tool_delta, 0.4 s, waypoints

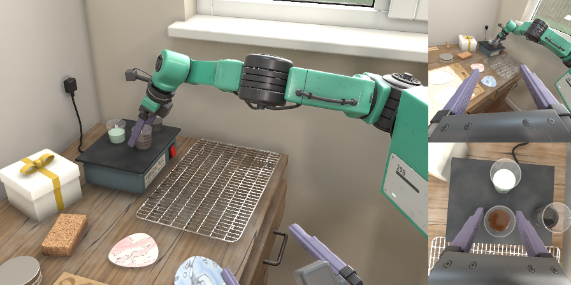R -198 569 1023, -43 89 16, 35 0 94, 63. L 55 360 367, -31 21 93, 85 -38 37, 80. Camera 687, 0 50 87, 100 0 0

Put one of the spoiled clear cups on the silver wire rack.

R500500501500500500494 L500500500
